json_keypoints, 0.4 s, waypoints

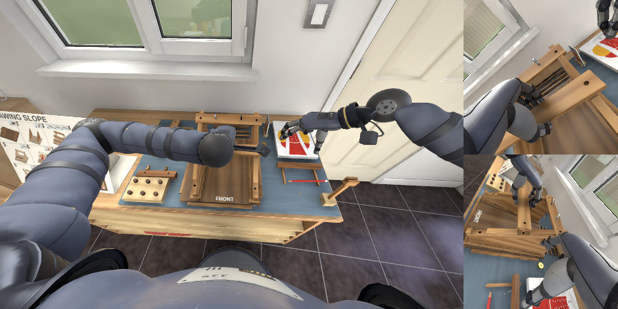R 495 -182 992, 5 13 -99, 37 92 14, 96, tips 15 -12 123, 24 106 124, 7 106 125, -10 40 71, -21 39 65. L 468 52 965, 22 1 -97, -97 -4 -22, 35, tips 15 -23 124, 21 -72 125, 4 -73 125, -12 -73 122, -27 -70 109. Base. Head 6 52. Camera 125 8 1377, 61 6 -79, 11 -99 0
{"right": {"points": [488.6, -196.8, 1110.6, 473.0, -234.7, 983.8, 516.4, -128.3, 999.6], "thumb": [15.4, -12.2, 123.0], "index": [23.6, 105.9, 124.2], "middle": [6.5, 105.9, 125.3], "ring": [-10.0, 39.6, 71.3], "little": [-21.3, 38.7, 64.5]}, "left": {"points": [441.7, 50.9, 1081.8, 441.6, 50.9, 958.7, 495.2, 53.2, 970.9], "thumb": [15.0, -22.7, 124.1], "index": [21.0, -72.4, 125.5], "middle": [3.7, -72.8, 125.3], "ring": [-12.4, -72.9, 122.0], "little": [-27.0, -69.8, 109.3]}, "base": [0.0, 0.0, 0.000], "head": [0.105, 0.909]}

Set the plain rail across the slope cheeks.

{"right": {"thumb": [15.5, -12.5, 123.1], "index": [23.7, 105.9, 124.4], "middle": [6.8, 106.6, 125.1], "ring": [-10.0, 40.6, 66.3], "little": [-21.4, 38.7, 59.5]}, "left": {"points": [444.9, 51.3, 1071.7, 451.9, 52.6, 950.2, 490.9, 54.2, 959.1], "thumb": [15.1, -41.5, 119.1], "index": [20.5, -62.0, 123.2], "middle": [4.6, -67.8, 123.8], "ring": [-12.2, -70.4, 121.6], "little": [-27.0, -69.6, 109.3]}}
